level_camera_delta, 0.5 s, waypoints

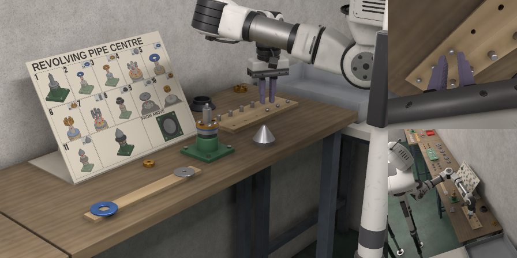R 202 613 1776, -1 100 0, -96 0 -27, 18. Base. Camera 1524, -1 37 93, 100 2 0

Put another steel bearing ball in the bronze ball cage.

R500523502500500500504 B500500500
